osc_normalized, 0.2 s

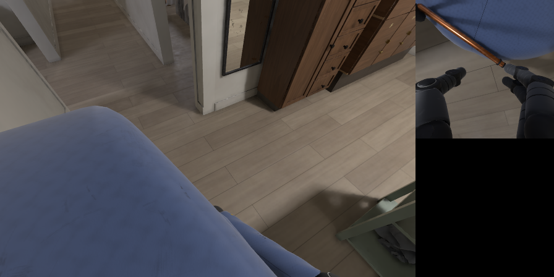R 146 250 226, 1 0 -100, -94 33 -1, 80, tips 0 -52 177, 15 51 178, -15 51 178. Base. Head 62 52. Camera 88 66 1367, 29 54 -79, 88 -47 0

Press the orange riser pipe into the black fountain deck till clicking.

[0.024, -0.042, 0.002, 0.000, 0.000, 0.000, -0.05, 0.000, 0.000, 0.000, 0.000, 0.000, 0.000, 0.000, 0.000, 0.000, 0.000, 0.000, 0.000, 0.000, 0.000]
